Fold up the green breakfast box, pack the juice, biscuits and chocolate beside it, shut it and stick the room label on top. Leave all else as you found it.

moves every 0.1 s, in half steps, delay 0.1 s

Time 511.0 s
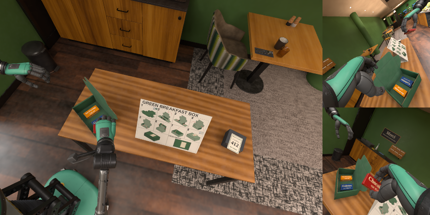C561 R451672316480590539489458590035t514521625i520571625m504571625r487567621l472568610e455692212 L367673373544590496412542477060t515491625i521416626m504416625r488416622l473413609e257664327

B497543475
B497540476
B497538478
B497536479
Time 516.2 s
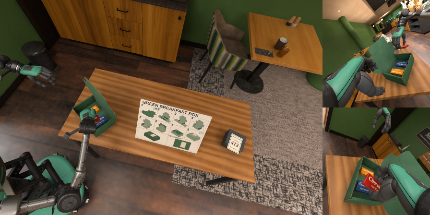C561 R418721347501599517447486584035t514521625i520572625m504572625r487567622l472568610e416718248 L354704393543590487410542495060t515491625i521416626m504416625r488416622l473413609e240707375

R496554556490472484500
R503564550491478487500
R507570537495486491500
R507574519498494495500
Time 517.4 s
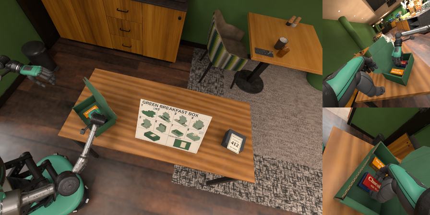C561 R419753360510599510430500571036t515521625i520572625m504572625r487567622l472568610e409721263 L354704393543590487410542495060t515491625i521416626m504416625r488416622l473413609e240707375

hold
Rt500506499i500497499m500497499
Rt500501500i500499500m500499500
Rt500499500i500501500m500501500r500501500l500501500
Rt500499500i500502500m500502500r500502500l500502500
Rt500498500i500503500m500503500r500503500l500503500
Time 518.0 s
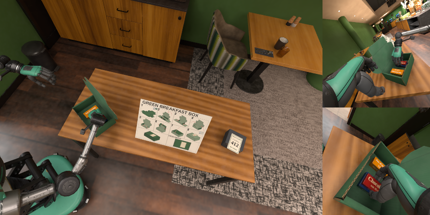C561 R419753360510599511429500571038t515519625i520572625m504572626r487567621l472568610e409721263 L354704393543590487410542495060t515491625i521416626m504416625r488416622l473413609e240708375

Rt500497500i500503500m500503500r500504500l500504500
Rt500493500i500507500m500508500r500514500l500511500
Rr500515500l500513499
hold
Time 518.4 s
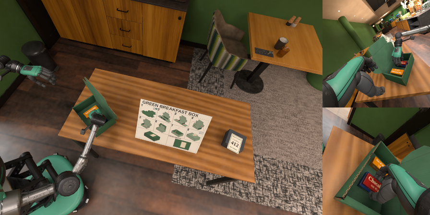C561 R419753360510599510430500571046t515516625i520577625m504577626r487573621l472574610e409721263 L354704393543590487410542495060t515491625i521416626m504416625r488416622l473413609e240708375

Rr500503500
Rl500501500
hold
R500490500
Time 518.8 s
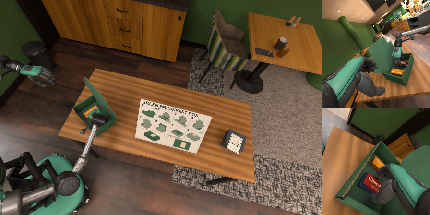C561 R419753360510599510430500571054t515512625i520581625m504582626r487582621l472584609e409721263 L354704393543590487410542495060t515491625i521416626m504416625r488416622l473413609e240707375

R500472500t500501500
R497452496i501500500
R494438495
R491428491
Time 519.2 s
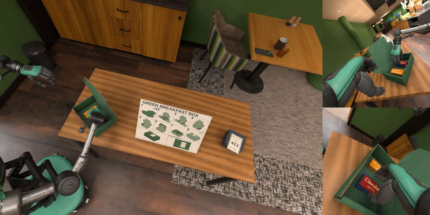C561 R418746360510599510430500571054t515512625i521581625m504582626r487582621l472584609e410719263 L354704393543590487410542495060t515491625i521416626m504416625r488416622l473413609e240707375

R488418488
R490432489
R494464493
hold
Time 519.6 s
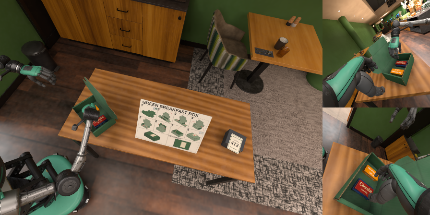C561 R416731358510599510429500571054t515512625i521581625m504582626r487582621l472584609e412715263 L354704393543590487410542495060t515491625i521416626m504416625r488416622l473413609e240707375

hold
R523474466500502504500t500502500i500498500m500497500r500498500l500497500 L510504511490494498500t500499500i500501500m500502500r500502500l500503500
R543452434500508509500t500505500i500495500m500495500r500495500l500495500e526486450 L519510520478488496500t500496500i500504500m500505500r500505500l500506500
R551456436501520521500t500502500i500499500m500499500 L525512523474488494500l500506500
